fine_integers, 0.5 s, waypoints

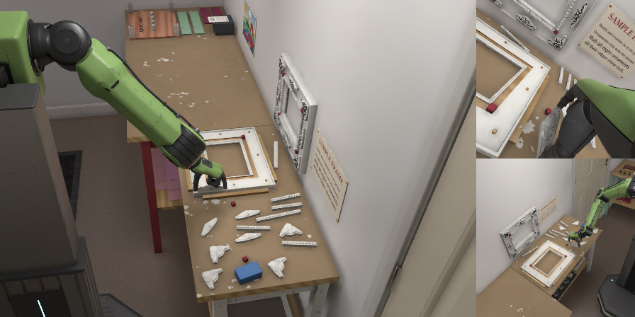R 171 -531 94, 0 0 -100, -5 -100 0, 60, tips 15 -4 125, 15 97 126, 6 45 62, -10 43 56. Base. Camera -951 -368 1171, 75 -17 -64, -19 -98 3
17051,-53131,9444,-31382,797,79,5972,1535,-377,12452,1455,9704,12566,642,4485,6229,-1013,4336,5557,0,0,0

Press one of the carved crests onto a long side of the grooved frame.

17243,-53203,9413,-31366,796,118,4443,1543,815,12586,1491,8467,12750,642,4436,6296,-1011,4340,5549,11171,-901,-1658
